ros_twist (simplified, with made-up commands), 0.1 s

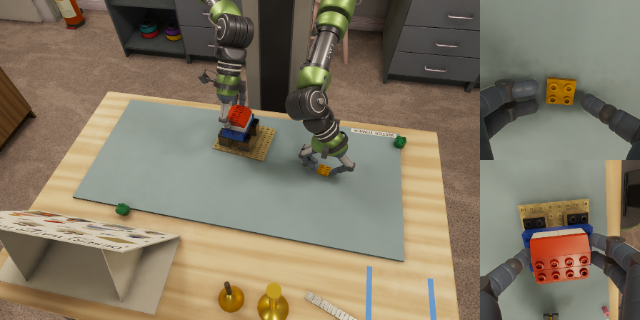R 406 -35 112, -8 0 -100, -99 10 8, 63, tips 0 -39 143, 12 41 146, -12 41 146. L 480 238 18, 0 0 -100, 22 98 0, 43, tips 0 30 130, 12 -30 131, -12 -30 130. Base. Camera 1065 198 816, -57 -20 -80, -24 97 -6

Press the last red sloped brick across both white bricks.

right_twist: {linear: {x: -0.003, y: -0.004, z: 0.081}, angular: {x: 0.00, y: 0.00, z: 0.00}}
right_gripper: {position: 0.072}
right_thumb: {thumb_x: 0.000, thumb_y: -0.029, thumb_z: 0.010}
right_index: {index_x: 0.000, index_y: 0.000, index_z: 0.000}
right_middle: {middle_x: 0.000, middle_y: 0.000, middle_z: 0.000}
left_twist: {linear: {x: -0.001, y: 0.000, z: -0.006}, angular: {x: 0.00, y: 0.00, z: 0.00}}
left_gripper: {position: 0.033}
left_thumb: {thumb_x: 0.000, thumb_y: 0.000, thumb_z: 0.000}
left_index: {index_x: 0.000, index_y: 0.000, index_z: 0.000}
left_middle: {middle_x: 0.000, middle_y: 0.000, middle_z: 0.000}
cmd_vel: {linear: {x: 0.000, y: 0.000}, angular: {z: 0.00}}
